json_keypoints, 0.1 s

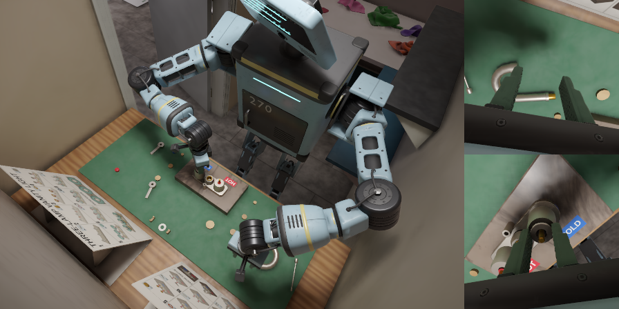R 325 -152 114, 0 0 -100, -60 -80 0, 27. L 522 186 143, 0 0 -100, 4 -100 0, 50. Base. Camera 785 244 1058, -51 -29 -81, -57 82 7
{"right": {"points": [324.6, -152.1, 234.0, 338.8, -133.3, 114.0, 310.7, -171.2, 114.0]}, "left": {"points": [521.3, 186.3, 262.9, 523.3, 151.1, 143.0, 520.3, 220.7, 142.8]}, "base": [0.0, 0.0, 0.000]}

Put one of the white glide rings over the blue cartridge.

{"right": {"points": [324.4, -152.2, 229.0, 337.2, -135.4, 109.0, 312.2, -169.1, 108.9]}, "left": {"points": [521.3, 186.3, 263.0, 523.3, 151.1, 143.2, 520.4, 220.7, 142.9]}, "base": [0.0, -0.1, 0.000]}
